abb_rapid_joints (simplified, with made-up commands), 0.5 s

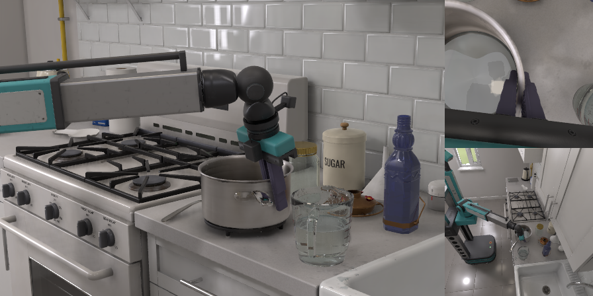R joints 38 93 238 15 -82 145, 725 -449 65, 30 8 -95, -6 -99 -10, 8. Torso joints 670. Camera -247 -1469 497, 61 76 -22, 77 -63 -2
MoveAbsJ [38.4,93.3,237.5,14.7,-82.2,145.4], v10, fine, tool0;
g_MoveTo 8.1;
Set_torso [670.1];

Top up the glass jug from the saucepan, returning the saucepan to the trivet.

MoveAbsJ [38.3,93.1,237.0,14.7,-82.1,145.5], v10, fine, tool0;
g_MoveTo 34.8;
